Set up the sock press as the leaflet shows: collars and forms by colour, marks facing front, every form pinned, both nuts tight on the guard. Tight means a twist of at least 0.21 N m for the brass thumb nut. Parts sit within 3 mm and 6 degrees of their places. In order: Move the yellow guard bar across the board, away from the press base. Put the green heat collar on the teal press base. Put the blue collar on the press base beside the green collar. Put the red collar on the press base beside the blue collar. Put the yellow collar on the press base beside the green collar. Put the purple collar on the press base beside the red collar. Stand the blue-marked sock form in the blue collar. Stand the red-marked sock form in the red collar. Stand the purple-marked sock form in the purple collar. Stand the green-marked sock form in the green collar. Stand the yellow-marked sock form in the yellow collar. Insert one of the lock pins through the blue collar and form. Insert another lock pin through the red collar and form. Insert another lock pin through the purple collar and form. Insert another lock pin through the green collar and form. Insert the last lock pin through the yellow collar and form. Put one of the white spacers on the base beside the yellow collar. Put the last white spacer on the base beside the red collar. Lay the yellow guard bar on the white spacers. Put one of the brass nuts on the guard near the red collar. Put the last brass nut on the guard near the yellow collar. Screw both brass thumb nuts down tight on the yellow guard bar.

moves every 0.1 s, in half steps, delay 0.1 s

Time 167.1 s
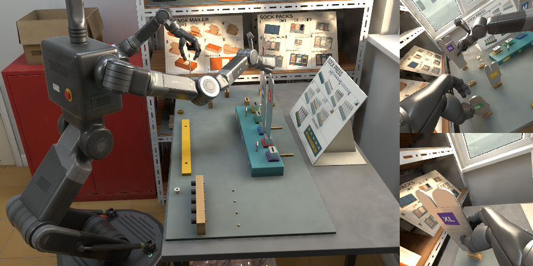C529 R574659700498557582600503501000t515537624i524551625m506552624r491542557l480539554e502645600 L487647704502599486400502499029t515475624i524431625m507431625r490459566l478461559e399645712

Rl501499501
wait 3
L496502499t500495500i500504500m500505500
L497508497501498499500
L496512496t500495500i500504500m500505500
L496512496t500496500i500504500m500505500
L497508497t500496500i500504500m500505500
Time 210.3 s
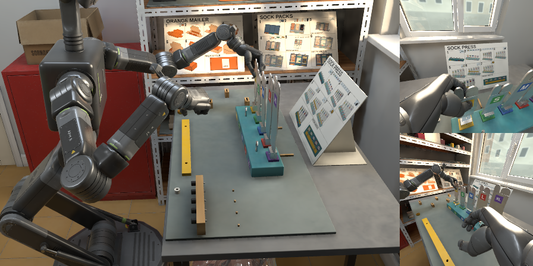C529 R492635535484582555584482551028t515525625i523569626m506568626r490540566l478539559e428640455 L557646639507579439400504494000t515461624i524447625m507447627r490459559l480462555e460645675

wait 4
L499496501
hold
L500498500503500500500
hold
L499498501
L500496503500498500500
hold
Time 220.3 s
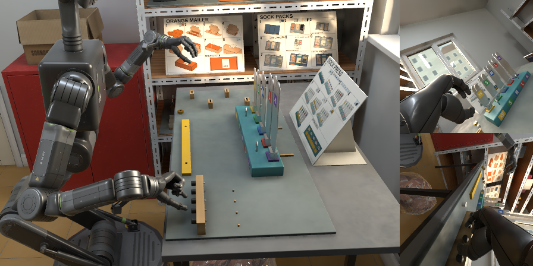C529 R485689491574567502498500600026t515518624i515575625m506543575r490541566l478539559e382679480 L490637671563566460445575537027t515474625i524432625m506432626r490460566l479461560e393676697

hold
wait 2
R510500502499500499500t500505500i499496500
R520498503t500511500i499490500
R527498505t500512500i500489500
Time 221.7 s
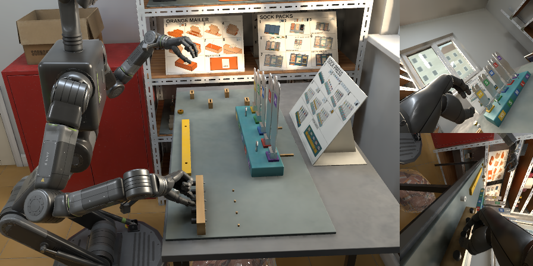C529 R491689491575567501498500600004t515533624i516560625m506543573r490540566l478539559e388679478 L490637671563566460445575537027t515474625i524432625m506432626r490460566l479461560e393676697

Rm500500497r500500497
Rm500500497r500500497l500500498
Rm500500497r500501498l500500498
Rr500501498l500501498
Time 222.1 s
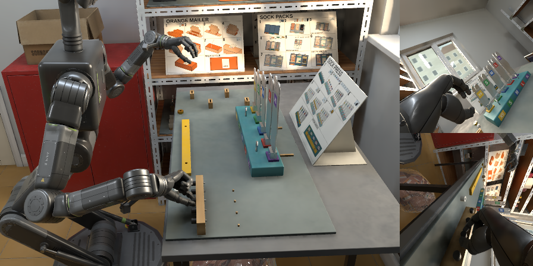C529 R491689491575567501498500600004t515533624i516559625m506544569r490540562l479540556e388679478 L490637671563566460445575537027t515474625i524432625m506432626r490460566l479461560e393676697

hold
hold
Rl501498499
hold
hold
Rl501499501
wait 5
R480500500 L497498500504510501500
R455500499 L492498500510522504500
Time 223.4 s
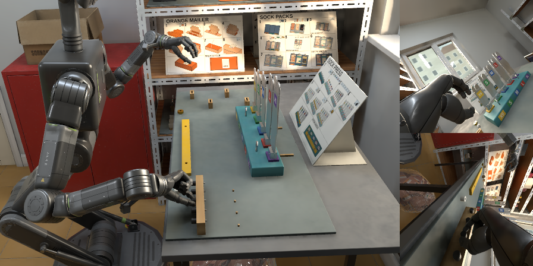C529 R491689491575567501498500600004t515533624i516559625m506544568r490541560l479538554e388679478 L490637671563566460445575537027t515474625i524432625m506432626r490460566l479461560e393676697

R435500499 L486498500517534506500
R435494505 L482498501520542506500
R454476528503496503500 L480498500521546507500
R481456555507490507500 L480498500521544507500
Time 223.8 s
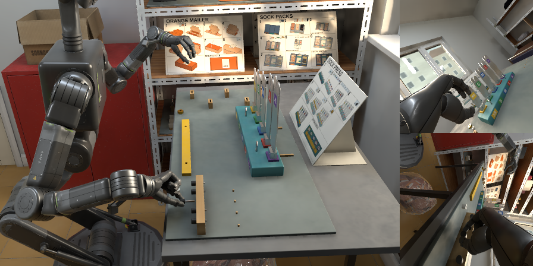C529 R482689491575566501498500600004t515533624i516559625m506544567r490541560l479538554e378679481 L488637671555571456450570551027t515474625i524432625m506432626r490460566l479461560e396670702

R517448589508490509500 L484500498518536507500
R544456611507492507500 L490500498514528506500
R563470625
R573482624504500501500e602516493
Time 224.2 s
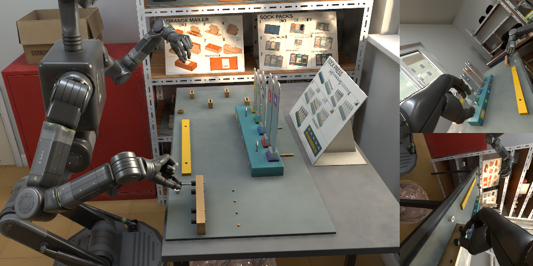C529 R481681506572569508493496600004t515533624i516559625m506544567r490541560l479538554e383678478 L483637671538579453465560572027t515474625i524432625m506432626r490460566l479461560e402663708

R579490624e616522510 L500500500
R583494623503502500500e623526529 L500500500500500500500
R583496623e625526546
R585498621501502499500e624528564
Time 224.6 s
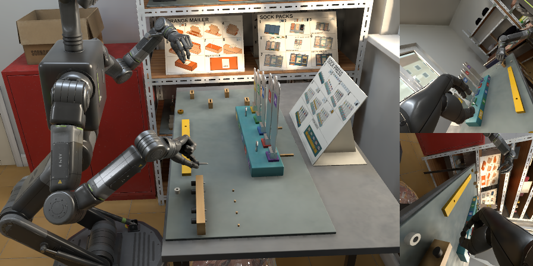C529 R495678530571570508494495600004t515533624i516559625m506544567r490541560l479538554e404682479 L483637671537580453466559573027t515474625i524432625m506432626r490460566l479461560e402662708

R583498623501504499500e618526581
R585498624499504499500e613520594
R585500624e605512602
R585502624497500497500e596504605
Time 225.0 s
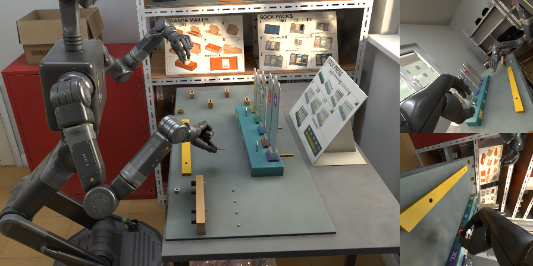C529 R511678552571570507496495600004t515533624i516559625m506544567r490541560l479538554e426686492 L483637671537580453466559573027t515474625i524432625m506432626r490460566l479461560e402662708

R585504624496500496500e586496606
R583506623494502494500
R580510617494502494500e575474586
R576510604494500494500e576460555
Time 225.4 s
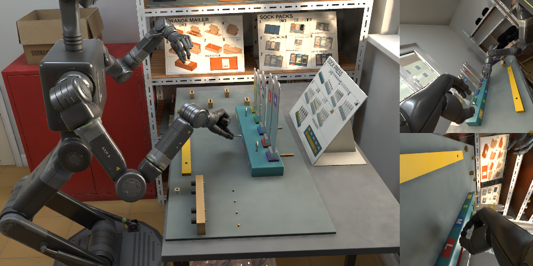C529 R527679575572569504497498600004t515533624i516559625m506544567r490541560l479538554e444686512 L483637671537580453466559573027t515474625i524432625m506432626r490460566l479461560e402662708

R571510573e568454524
R563510539499500496500e551462515
R541508513
hold
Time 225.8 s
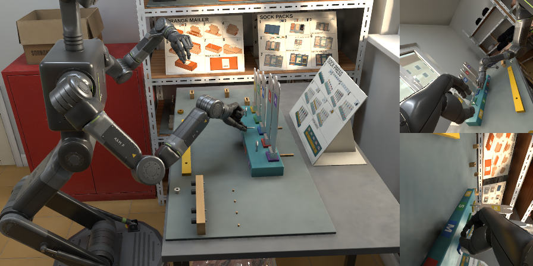C529 R541681590574567501497501600004t515533624i516559625m506544567r490541560l479538554e456678519 L483637671537580453466559573027t515474625i524432625m506432626r490460566l479461560e402662708

hold
hold
R499498499
hold
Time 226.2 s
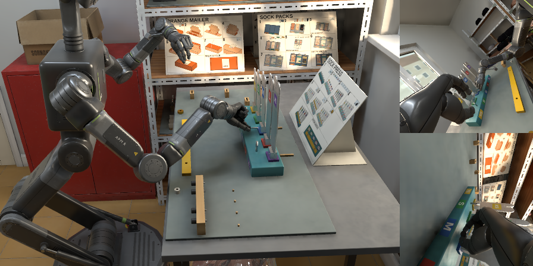C529 R543682591574567502497501600004t515533624i516559625m506544567r490541560l479538554e457677520 L483637671537580452466559573027t515474625i524432625m506432626r490460566l479461560e402662708

hold
R497496497 L496496496
L494496494
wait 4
R501496499500502500500
R504496499
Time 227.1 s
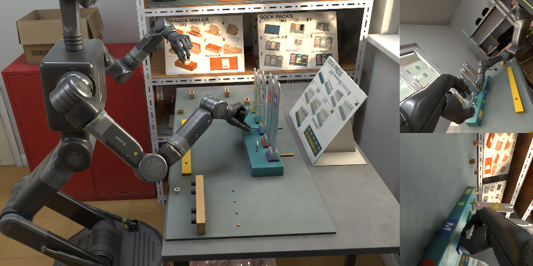C529 R543682591574567502497501600004t515533624i516559625m506544567r490541560l479538554e457677519 L483637671537580452466559573027t515474625i524432625m506432626r490460566l479461560e402662708

R507496499
R510498499
R510498499e511488495
R507498499e510488493
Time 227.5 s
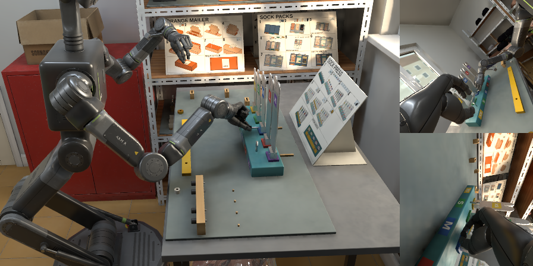C529 R544681591574567501498501600004t515533624i516559625m506544567r490541560l479538554e458677520 L483637671537580452466559573027t515474625i524432625m506432626r490460566l479461560e402662708

hold
hold
hold
R504498499
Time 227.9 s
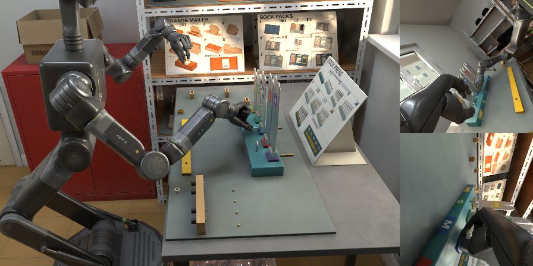C529 R545681591574567501498501600004t515533624i516559625m506544567r490541560l479538554e459675519 L483637671537580453466559573027t515474625i524432625m506432626r490460566l479461560e402662708

R509498497
R516498499
R521498499
R525498500
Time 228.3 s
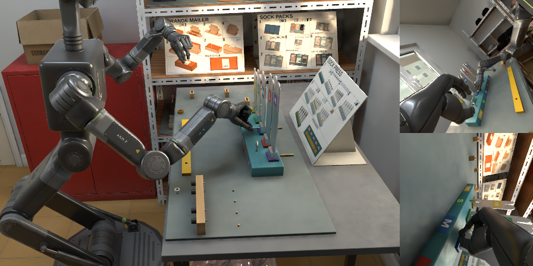C529 R547681591574567501498501600002t515534624i516558625m506544567r490541560l479538554e460675519 L483637671537580452466559573027t515474625i524432625m506432626r490460566l479461560e402662708

R527498499l500499500e520480500
R518498499e518480493
R511498497e516482487
hold
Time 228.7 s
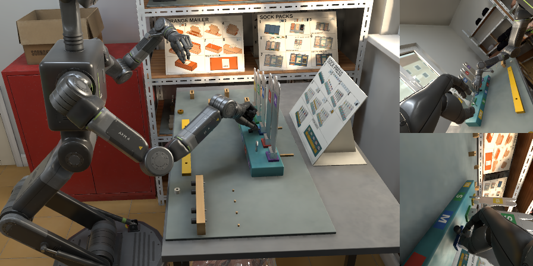C529 R552682591574567501498501600000t515536623i517556624m506544567r490541560l479537554e463671520 L483637671537580452466559573027t515474625i524432625m506432626r490460566l479461560e402662708

hold
hold
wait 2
R485492496502496493500t499490501i498511501m500500506r500499505l500501504
R468486492502492484500t499485501i498516501
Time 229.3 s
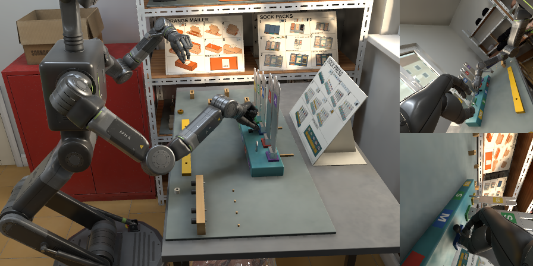C529 R552682591574567501498501600000t515536623i517556624m506544567r490541560l479537554e464670519 L483637671537580452466559573027t515474625i524432625m506432626r490460566l479461560e402662708

R456482492502490479500t500484501i499517501
R458482494502490482500m500500502r500500502
R473488495502492487500r500500502l500501501
R489494497t500498500
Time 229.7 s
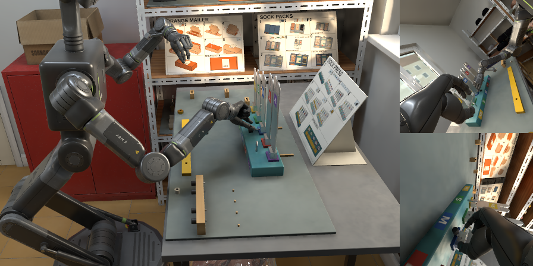C529 R546679591581558506493500600023t515520624i515574625m506544573r490540565l479538558e459674513 L483637671537580452466559573027t515474625i524432625m506432626r490460566l479461560e402662708

Rl500501501
hold
hold
hold
R499508499t500506500i500495500
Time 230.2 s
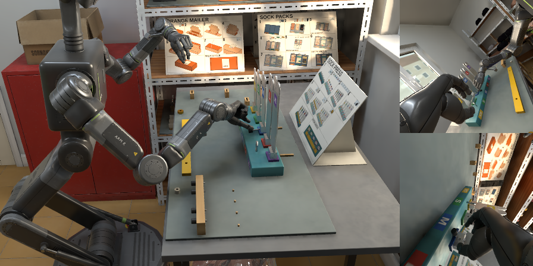C529 R545678591582556508491500600025t515519624i515575625m506543574r490540566l479539559e458674512 L483637671537580452466559573027t515474625i524432625m506432626r490460566l479461560e402662708

R499518499t500511500i500489500
R499528499501502501500t500512500i500488500
R500526497t500510500i500488500
R499522499t500509500i500495500
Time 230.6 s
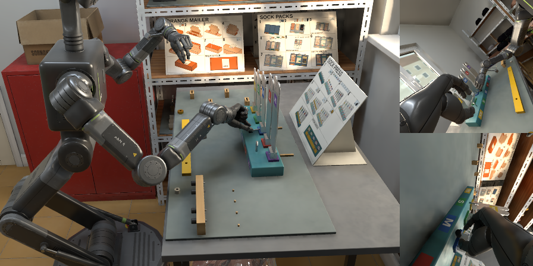C529 R545682591582557507491500600009t515529624i515564626m506543574r490540566l479539559e457675512 L483637671537580452466559573027t515474625i524432625m506432626r490460566l479461560e402662708

R497516497t500502500i501494500
Rt500501500
Rt502502499i501495499r500500499
R500500497t502509497i501492497m500500497r500500497l500500498
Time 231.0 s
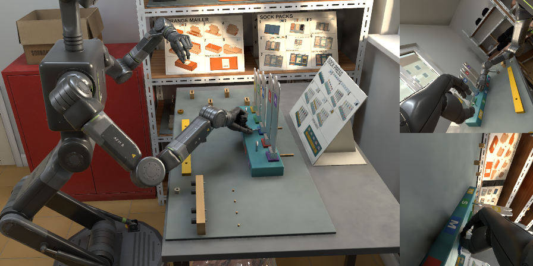C529 R545685591582557507491500600004t514532625i516560626m506543574r490540566l479539559e456677512 L483637671537580452466559573027t515474625i524432625m506432626r490460566l479461560e402662708

Rt502507498i501494498l501500497
Rt502505499i501496499m500500497r500500497
Rt502505499i501494498m500500497r500500497l501501498
Rt502507498i501493497m500500497r500500497l500500498
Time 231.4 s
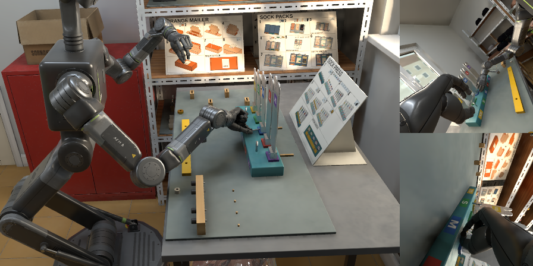C529 R545685591582557507491500600003t514533624i516560626m506544571r490540563l479539557e456677512 L483637671537580452466559573027t515474625i524432625m506432626r490460566l479461560e402662708

Rt502508498i501491497m500500497r500500497l500500498
Rt502509497i501491497m500500497r500500497l500500498
Rt502510497i501490497m500500497l500501498
Ri502489497m500500497r500501498l500501498
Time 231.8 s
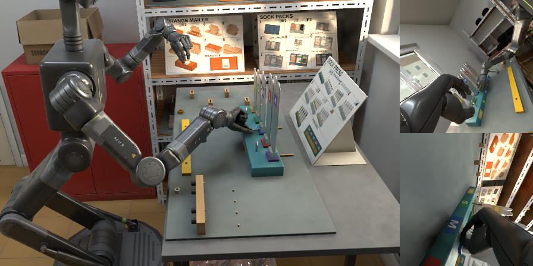C529 R545685590582557507491500600003t514533624i516559625m507544567r490540559l479540554e456677512 L483637671537580452466559573027t515474625i524432625m506432626r490460566l479461560e402662708

Rt503510497l501499500
Ri502489496
hold
Rl501499501
